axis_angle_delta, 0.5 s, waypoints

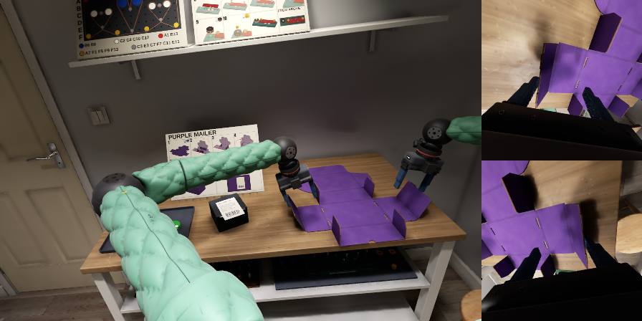R 820 -230 96, -3 27 -96, 10 -96 -27, 86. L 778 154 96, 3 -27 -96, 11 -96 28, 86. Base. Camera -25 245 675, 88 12 -45, 8 -99 -11

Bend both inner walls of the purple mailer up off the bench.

right position: 0.3 -1.9 2.0; rotation: -1.00 0.03 0.02 3.3; gripper: 8.5
left position: -0.2 1.9 2.1; rotation: 0.98 0.18 -0.02 3.4; gripper: 8.5
base: 0.0 0.0 0.0
